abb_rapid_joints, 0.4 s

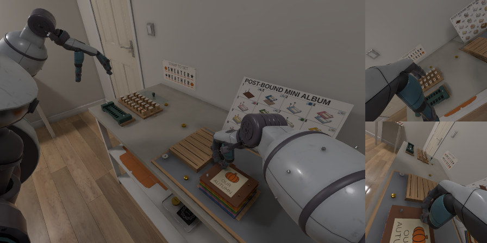R joints 138 56 -101 116 102 -48 -11, 676 -107 871, 1 2 -100, 38 93 2, 13, tips 23 42 153, 34 75 154, 8 74 154. L joints 9 78 71 125 89 -98 23, 490 527 1084, 0 0 -100, -100 0 0, 119, tips 21 14 152, 30 -130 154, 6 -130 154. Torso joints 264. Base. Camera 279 -374 1353, 53 65 -55, 76 -65 -3
T_ROB_R: MoveAbsJ [138.0,55.9,-101.2,116.0,101.9,-47.7,-11.5], vmax, fine, tool0;
T_ROB_R: g_MoveTo 12.5;
T_ROB_R: Set_thumb [22.9,41.6,152.6];
T_ROB_R: Set_index [34.1,74.8,154.1];
T_ROB_R: Set_middle [8.0,74.3,154.0];
T_ROB_L: MoveAbsJ [9.5,77.6,71.5,124.7,89.3,-98.3,23.1], vmax, fine, tool0;
T_ROB_L: g_MoveTo 119.0;
T_ROB_L: Set_thumb [21.4,13.5,151.9];
T_ROB_L: Set_index [29.9,-129.6,153.6];
T_ROB_L: Set_middle [5.8,-130.1,154.5];
Set_torso [263.9];
Set_base [0.0,0.0,0.0];

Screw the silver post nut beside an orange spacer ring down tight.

T_ROB_R: MoveAbsJ [139.6,56.7,-103.3,119.7,89.8,-45.8,8.5], vmax, fine, tool0;
T_ROB_R: g_MoveTo 0.3;
T_ROB_R: Set_thumb [30.6,70.7,141.3];
T_ROB_R: Set_index [30.3,59.2,147.9];
T_ROB_R: Set_middle [8.0,61.2,147.9];
T_ROB_L: MoveAbsJ [9.4,77.7,71.4,124.6,89.3,-98.2,23.1], vmax, fine, tool0;
